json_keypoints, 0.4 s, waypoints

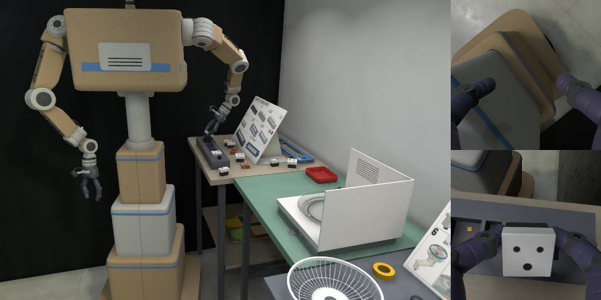R 332 -287 945, -20 59 -78, 95 32 0, 34, tips 0 -24 145, 0 27 146. L -55 224 757, -18 -2 -98, 53 84 -11, 58, tips 0 38 146, 0 -37 147. Base. Camera -1364 -357 1454, 94 -2 -34, -1 -100 1
{"right": {"points": [355.5, -357.6, 1039.0, 306.5, -295.3, 945.1, 357.3, -278.2, 945.2], "thumb": [0.0, -23.7, 144.9], "index": [0.0, 26.6, 146.0]}, "left": {"points": [-33.9, 226.7, 874.9, -34.5, 257.0, 752.4, -75.8, 191.3, 761.2], "thumb": [0.0, 37.7, 146.3], "index": [0.0, -37.0, 146.7]}, "base": [0.0, 0.0, 0.000]}

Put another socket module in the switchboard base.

{"right": {"points": [365.5, -315.8, 1053.5, 334.6, -278.7, 941.9, 371.7, -267.5, 942.1], "thumb": [0.0, 11.7, 125.7], "index": [0.0, -24.9, 114.0]}, "left": {"points": [-34.1, 227.0, 875.0, -34.4, 257.6, 752.4, -76.2, 191.3, 761.3], "thumb": [0.0, 38.3, 145.9], "index": [0.0, -38.1, 146.7]}, "base": [-0.1, 0.0, 0.000]}
